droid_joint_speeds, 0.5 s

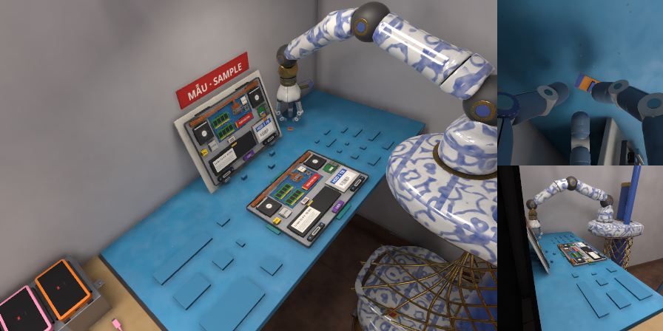R joints 6 64 3 61 -4 55 -123, 664 -47 47, 0 0 -100, -51 86 0, 25, tips 0 -20 147, 18 10 147, -17 10 147. Torso joints 579. Base. Camera 4 794 775, 56 -49 -67, -74 -67 -12

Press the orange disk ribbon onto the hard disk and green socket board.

[0.01, 0.01, 0.02, -0.01, -0.03, 0.00, -0.10, 0.82, 0.000, 0.000, 0.000, 0.000, 0.000, 0.000, 0.000, 0.000, 0.000, 0.000, 0.000, 0.000, 0.000]
